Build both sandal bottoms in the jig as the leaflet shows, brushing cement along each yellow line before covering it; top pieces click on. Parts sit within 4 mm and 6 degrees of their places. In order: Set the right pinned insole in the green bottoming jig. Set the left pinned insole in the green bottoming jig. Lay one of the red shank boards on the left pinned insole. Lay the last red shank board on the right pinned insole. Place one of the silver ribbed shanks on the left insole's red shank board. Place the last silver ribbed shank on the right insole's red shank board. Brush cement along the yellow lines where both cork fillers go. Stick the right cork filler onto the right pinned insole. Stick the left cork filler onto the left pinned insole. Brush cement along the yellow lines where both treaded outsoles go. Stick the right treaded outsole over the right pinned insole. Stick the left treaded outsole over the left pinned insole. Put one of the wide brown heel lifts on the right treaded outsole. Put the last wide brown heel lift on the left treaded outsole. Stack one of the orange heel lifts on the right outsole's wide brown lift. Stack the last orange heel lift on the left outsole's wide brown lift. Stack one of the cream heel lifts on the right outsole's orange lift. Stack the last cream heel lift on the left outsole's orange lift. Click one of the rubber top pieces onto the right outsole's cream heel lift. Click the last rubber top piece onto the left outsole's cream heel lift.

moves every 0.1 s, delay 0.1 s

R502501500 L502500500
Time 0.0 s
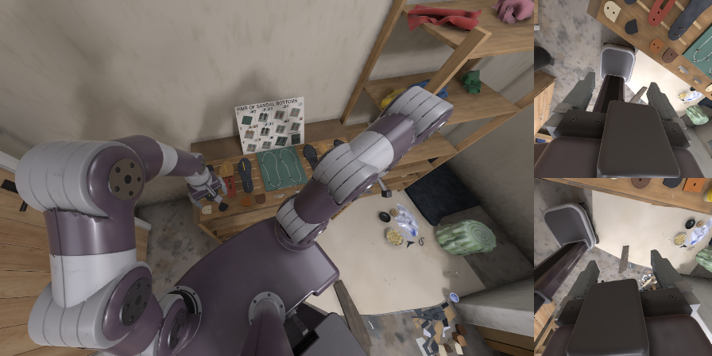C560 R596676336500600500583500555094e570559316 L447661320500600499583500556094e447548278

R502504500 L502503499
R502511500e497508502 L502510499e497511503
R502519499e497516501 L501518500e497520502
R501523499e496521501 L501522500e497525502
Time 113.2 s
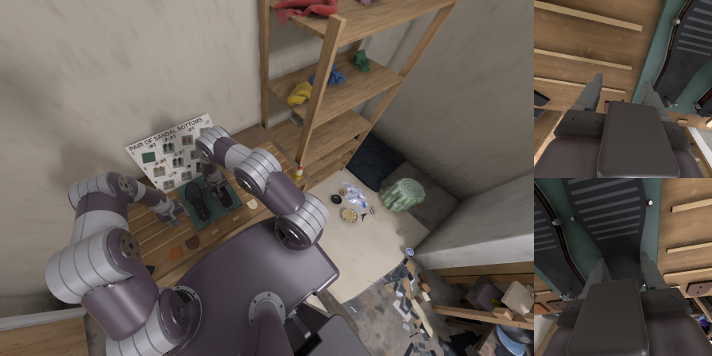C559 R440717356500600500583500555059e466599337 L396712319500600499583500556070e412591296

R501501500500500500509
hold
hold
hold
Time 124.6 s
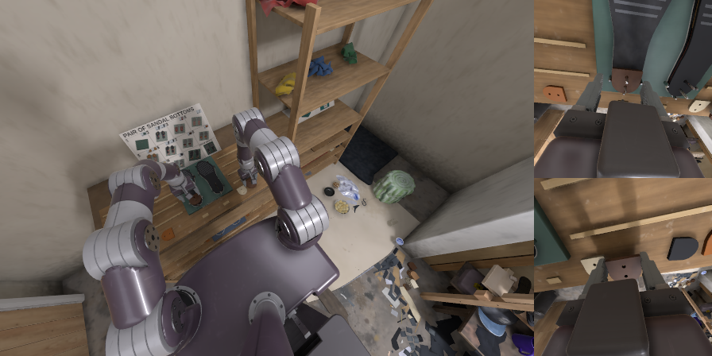C560 R475717372501600501583499555059e489596352 L403708345500600499589500546066e420599305

R455486476 L479501456500543500500
R455487476 L478507452499546501500
R456487476 L479507452499546501500
R458487477 L479507453499545501500
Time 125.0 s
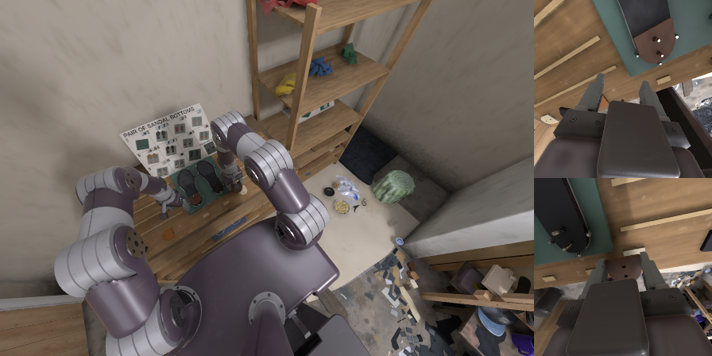C560 R456711363501600501583498555059e477591343 L395708327500600499599500487064e414591298

R462488479 L479506455500543501500
R471491484 L481506458500541501500
R481495490 L483506462499539501500
R491498495 L487505471499532501500
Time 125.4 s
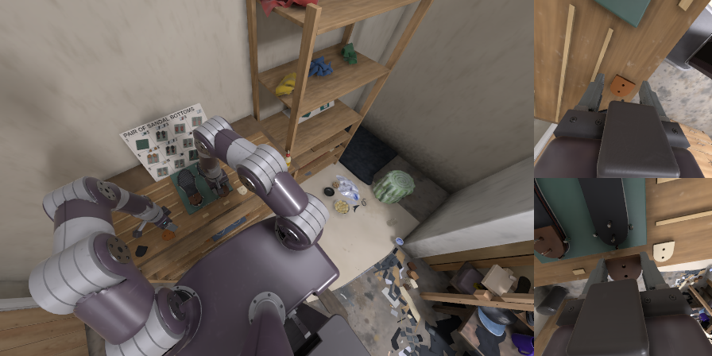C560 R442706355501600501583499555059e469588335 L386711309500600500573500432064e405589290

L492503480499522501500
R501500500 L497501490499511501500
hold
hold
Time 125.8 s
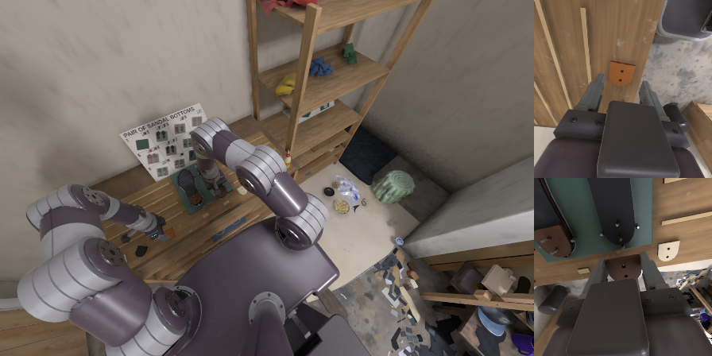C560 R440706354501600500583499555059e467588334 L382711302500600499552499415064e400588285

L501501500500500500500
hold
hold
R495501511 L501509500
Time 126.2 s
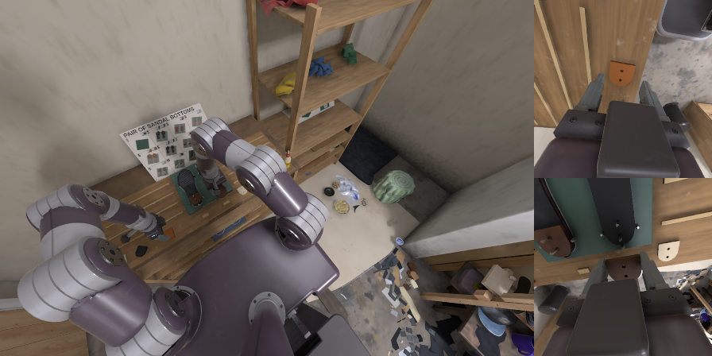C560 R440706354501600500583499555059e467588334 L382712302500600499552499415064e400589285

R488501522 L501518501
R483502529 L500524501
R483503528 L500524501500499500500
R488504520 L501519500
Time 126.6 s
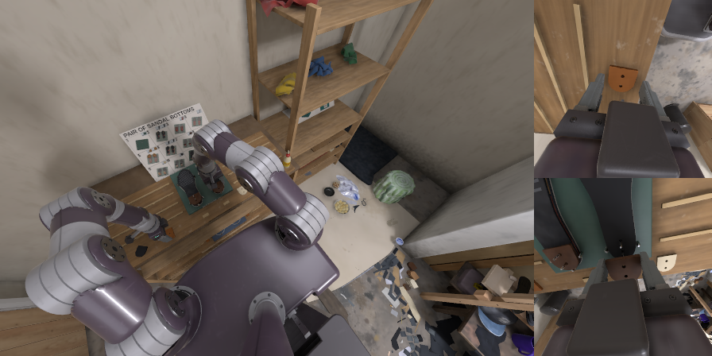C560 R433706364501600500583499555059e467595337 L382720302500600499553499415064e399597286

R494505511 L502513500
R499506504 L502506500
R501507501 L502502500500500501460
R502511499 L501501500500500500460
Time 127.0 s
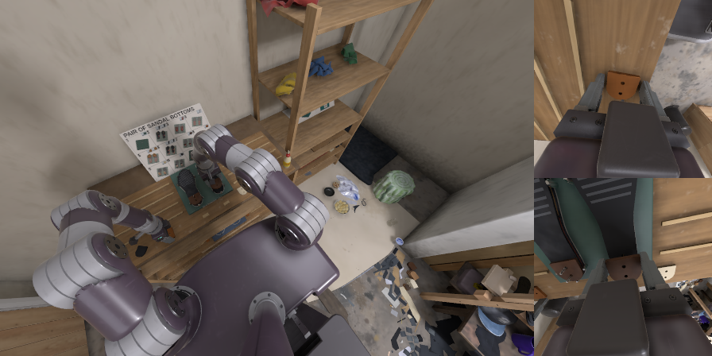C560 R431708368501600500583499555059e467599338 L382724302500600499553499415064e398600287

R501515500 L501501500500500500460
R501517500 L501501500500500500490
R502517500 L501501500500500500490
R502511499 L501501500500500500490
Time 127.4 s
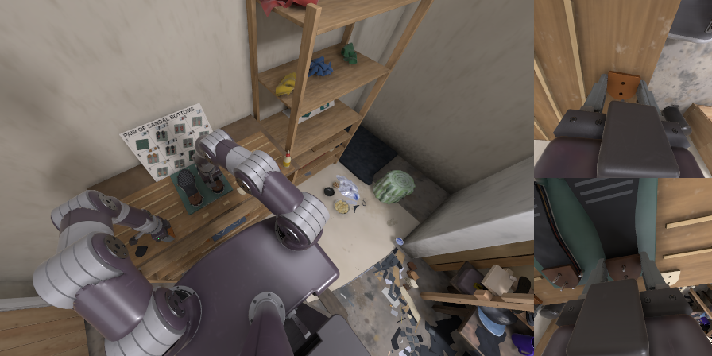C560 R431715368501600500583499555059e466605339 L382724302500600499553499415053e398600287

R502504499500500500510
R502501500500500500509
hold
hold
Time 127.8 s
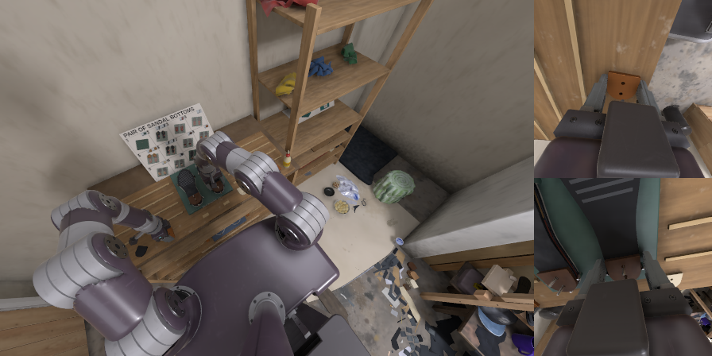C560 R431716368501600500583499555068e466606339 L381724302500600499553499415053e398600287

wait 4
R501499499
hold
hold
hold
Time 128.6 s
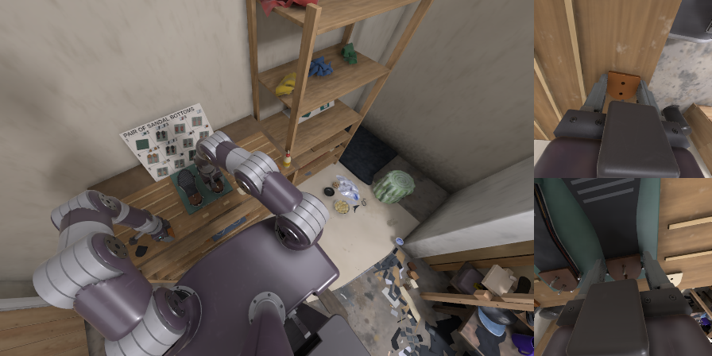C560 R431716368501600500583499555068e466606339 L381724302500600499553499415053e398600287

R502487500 L504491501500498500500
R506474501500501500500 L507482504500494500500
R520472507500509501500 L516480513500481500500
R537481512500519500497 L526484522500467500500
